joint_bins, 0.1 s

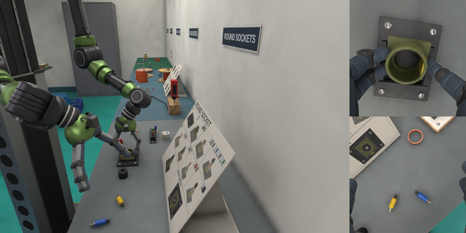R joints 26 -13 105 51 -72 62, 490 -308 200, 55 -12 -83, -30 -95 -6, 126, tips 0 -75 146, 12 74 147, -12 74 147. L joints -19 2 68 35 -94 31, 377 24 41, 10 -24 -97, -92 -39 0, 42, tips 0 29 145, 12 -30 147, -12 -30 147. Torso joints 841. Base. Camera 777 -728 531, -23 90 -37, 97 24 0

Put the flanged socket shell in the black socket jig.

128 128 128 128 128 128 255 128 128 128 128 128 128 128 128 128 127 128 130 127 125 132 55 128 128 128 128 129 128 128 129 128 128 128 128 128
